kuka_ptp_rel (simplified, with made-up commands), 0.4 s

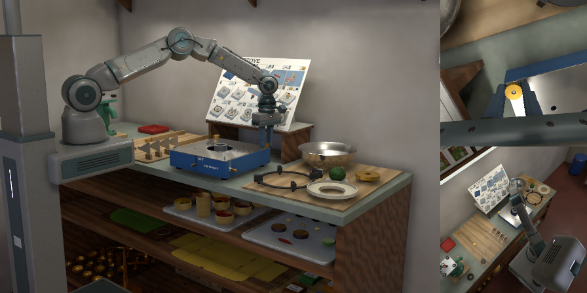R joints 20 61 -24 64 25 60 54, 616 -351 89, 0 1 -100, -99 16 1, 25. Torso joints 517. Base. Camera -855 -1404 508, 73 64 -23, 66 -75 0

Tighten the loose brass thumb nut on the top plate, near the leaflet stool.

PTP_REL {A1 -0.57, A2 0.21, A3 -1.28, A4 0.09, A5 1.39, A6 0.21, A7 6.22}
GRIP(0.0)
